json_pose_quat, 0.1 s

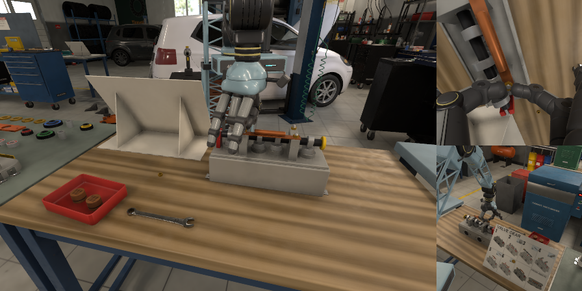R 715 -146 163, -1 2 -100, 71 -71 -2, 6, tips 0 -16 157, 30 109 169, 0 13 159, -30 109 169. Base. Camera 1221 -312 394, -87 16 -47, 18 98 0
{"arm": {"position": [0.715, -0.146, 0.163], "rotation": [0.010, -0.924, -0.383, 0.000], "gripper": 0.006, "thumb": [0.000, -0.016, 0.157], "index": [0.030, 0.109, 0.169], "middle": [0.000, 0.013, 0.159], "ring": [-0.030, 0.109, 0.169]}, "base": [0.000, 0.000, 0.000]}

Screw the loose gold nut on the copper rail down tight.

{"arm": {"position": [0.714, -0.145, 0.162], "rotation": [0.014, -0.983, -0.184, -0.001], "gripper": 0.000, "thumb": [0.000, -0.011, 0.155], "index": [0.030, 0.102, 0.173], "middle": [0.000, 0.005, 0.155], "ring": [-0.030, 0.102, 0.173]}}
